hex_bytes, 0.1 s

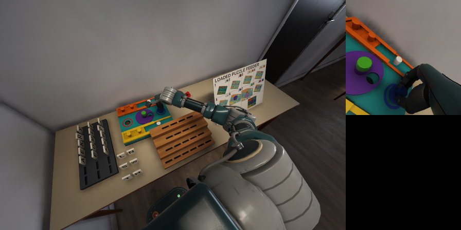R -81 626 504, 0 100 1, -46 0 89, 12, tips 15 32 124, 24 58 126, 6 60 125, -10 43 56, -22 41 51. Base. Head -34 54. Camera 695, 0 82 58, 100 0 0

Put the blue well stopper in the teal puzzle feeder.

80080081E800800800FE8800800800800800800800800800800800800800800800800800800800800
